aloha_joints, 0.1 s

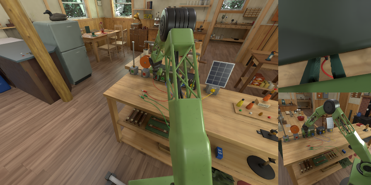R joints 2 41 94 -23 27 49, 982 -83 918, 32 -20 -93, -53 -85 0, 21. Torso joints 568. Base. Head -6 38. Camera 26 186 1502, 78 -8 -62, -10 -100 0
[0.043, 0.720, 1.641, -0.409, 0.478, 0.849, 0.20, 0.568, 0.000, 0.000, 0.000, -0.096, 0.667]

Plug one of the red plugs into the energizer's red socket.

[0.042, 0.720, 1.641, -0.411, 0.477, 0.852, 0.25, 0.568, 0.000, 0.000, 0.000, -0.097, 0.667]
